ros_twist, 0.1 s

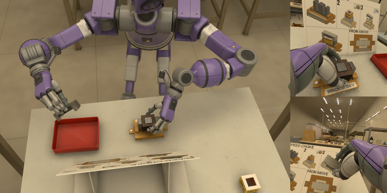R 652 -230 263, 39 60 -70, 86 4 51, 23, tips 16 27 124, 24 65 126, 6 65 125, -10 43 55. L 562 52 66, 14 -66 -74, -98 -21 0, 61, tips 15 -9 124, 24 -85 126, 6 -85 125, -10 -41 66. Base. Camera 1174 84 1056, -60 -5 -80, -8 100 0

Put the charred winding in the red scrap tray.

right_twist: {linear: {x: 0.000, y: 0.000, z: 0.000}, angular: {x: 0.00, y: 0.00, z: 0.00}}
right_gripper: {position: 0.008}
right_thumb: {thumb_x: 0.000, thumb_y: 0.000, thumb_z: 0.000}
right_index: {index_x: 0.000, index_y: 0.000, index_z: 0.000}
right_middle: {middle_x: 0.000, middle_y: 0.000, middle_z: 0.000}
right_ring: {ring_x: 0.000, ring_y: 0.000, ring_z: 0.000}
left_twist: {linear: {x: 0.000, y: 0.000, z: 0.000}, angular: {x: 0.00, y: 0.00, z: 0.00}}
left_gripper: {position: 0.053}
left_thumb: {thumb_x: 0.000, thumb_y: -0.013, thumb_z: 0.000}
left_index: {index_x: 0.000, index_y: 0.016, index_z: 0.000}
left_middle: {middle_x: 0.000, middle_y: 0.021, middle_z: 0.000}
left_ring: {ring_x: 0.000, ring_y: 0.000, ring_z: 0.000}
cmd_vel: {linear: {x: 0.000, y: 0.000}, angular: {z: 0.00}}
